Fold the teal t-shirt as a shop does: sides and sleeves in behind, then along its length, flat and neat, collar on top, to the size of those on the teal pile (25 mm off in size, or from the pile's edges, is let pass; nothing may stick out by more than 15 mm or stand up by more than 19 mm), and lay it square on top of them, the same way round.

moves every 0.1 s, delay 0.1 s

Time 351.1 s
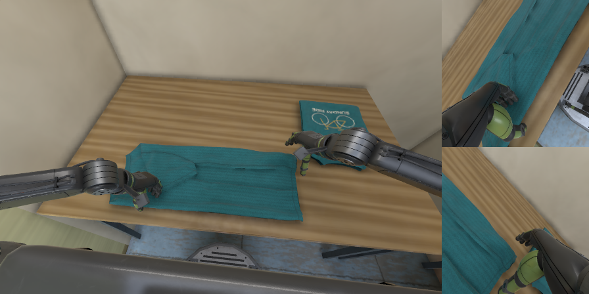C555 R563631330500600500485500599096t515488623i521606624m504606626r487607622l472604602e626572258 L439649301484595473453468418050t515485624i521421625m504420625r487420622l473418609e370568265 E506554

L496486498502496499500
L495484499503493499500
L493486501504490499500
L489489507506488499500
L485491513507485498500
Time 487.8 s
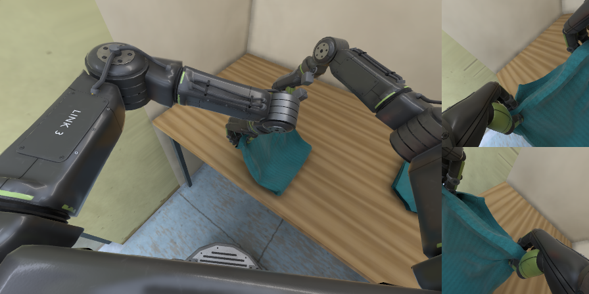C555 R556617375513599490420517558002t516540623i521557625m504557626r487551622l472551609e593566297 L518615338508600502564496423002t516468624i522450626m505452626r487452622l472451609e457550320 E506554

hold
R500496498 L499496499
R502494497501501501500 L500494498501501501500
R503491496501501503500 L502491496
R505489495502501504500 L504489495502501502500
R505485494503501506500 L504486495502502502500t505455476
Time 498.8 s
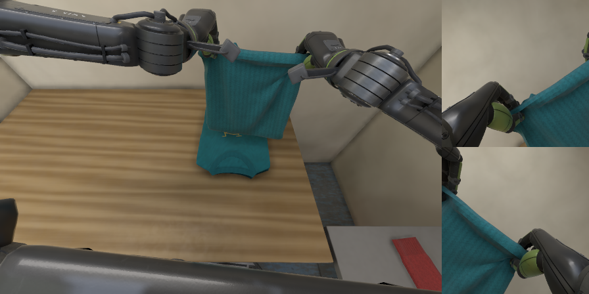C555 R550568359494580559500441581001t513541622i520557626m505558627r487550622l472551609e616569275 L495560367521580556481560422000t520466624i522448626m505452626r487453621l472451609e406522304 E506554

hold
hold
L500499499
hold
hold
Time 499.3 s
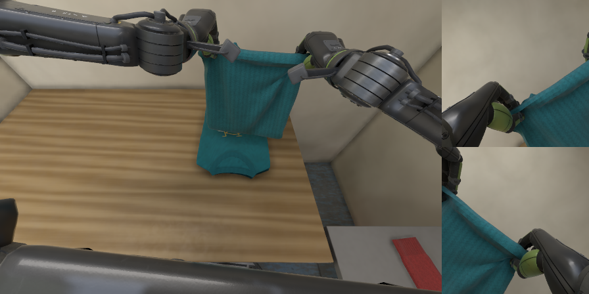C555 R550568359494580559500441581001t513541622i520557626m505558627r487550622l472550609e617569275 L495560367521580556481560422000t520466624i522448626m505452626r487453621l472451609e407522304 E506554

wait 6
R499499501 L499499501
R499499503 L498499503
R499499506 L498499505
R498499508 L497499507
R497499510 L497500510
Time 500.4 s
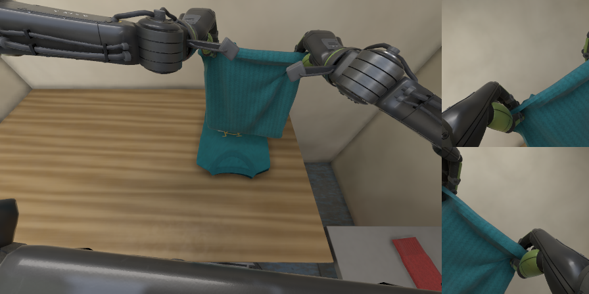C555 R550569362494580559500441581001t513541622i520557626m505558627r487550622l472550609e615569277 L495560369521580556481560422000t520466624i522448626m505452626r487453621l472451609e407523305 E506554

R497499512501500500500 L497500511501500500500
R498500514 L497500513501499500500
R497501516 L497501515
R497501518501499500500 L496502518e503503503
R497501521 L496502520501500499500e504503504
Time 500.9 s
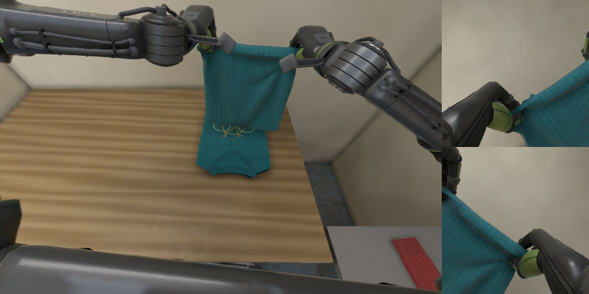C555 R548569371493580560499440580001t513541622i520557626m505558627r487550622l472550609e612570281 L493562378520580557481560422000t520466624i522448626m505452626r487453621l472451609e408525306 E506554

R497501523 L496502521
R496502524501500501500 L496504522501499500500
R497504524502500501500 L496505523501499500500
R497504525 L497504524
R497504525e487499512 L497504524501499500500
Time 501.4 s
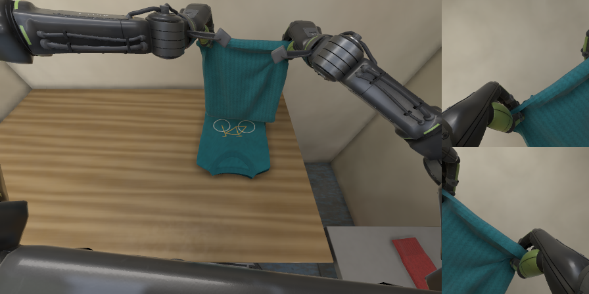C555 R547572385493579561499439579001t513541622i520557626m505558627r487550622l472550609e605572287 L492565391520579558482561423000t520466624i522448626m505452626r487453621l472451609e411529309 E506554

R498503525501499500500 L497505523502499500500e510507507
R499504525502499500500 L498506523e512507508
R498505525502500500500 L498505523e512508508
R498506524 L499507523501500499500e512511508
R499506524 L498508523502500499500e513512509
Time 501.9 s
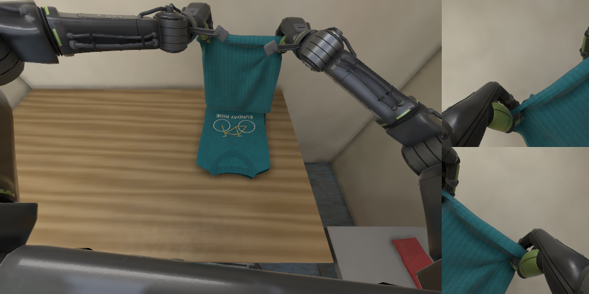C555 R546575400492578562498438578001t513541622i520557626m505558627r487550622l472550609e598571293 L491568405520578559483562424000t520466624i522448626m505452626r487453621l472451609e416533312 E506554

R499507523502500500500 L499508521
R499508521 L498508520
R499509518 L499508517501500500500
R500506517 L499507515
R500505515501501500500 L500506514
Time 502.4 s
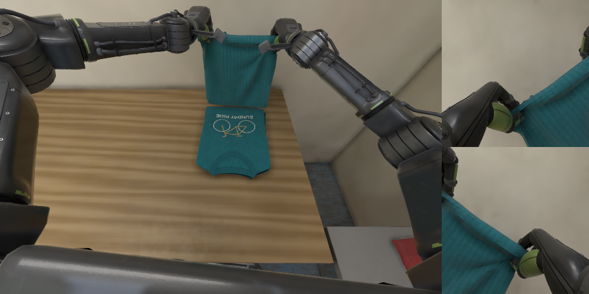C555 R546580411492577563498437577001t513541622i520557626m505558627r487550622l472550609e591572296 L490573415520577561483564425000t520466624i522448626m505452626r487453621l472451609e421538315 E506554

R500506513 L500506513501500499500
R500506511501500501500 L500505510
R500504510 L499505509501500500500
R500503508501500500500 L500503507
R499502506 L501503505
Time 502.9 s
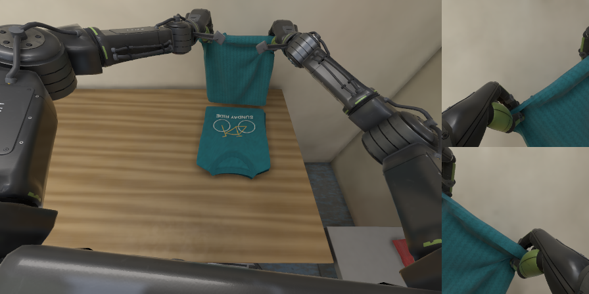C555 R546584418492577564499436577001t513541622i520557626m505558627r487550622l472550609e584572300 L490577422521576561484564425000t520466624i522448626m505452626r487453621l472451609e426542317 E506554

R500502504 L500502504
R500501502 L500501503501500500500
R500500500
R500498499
hold
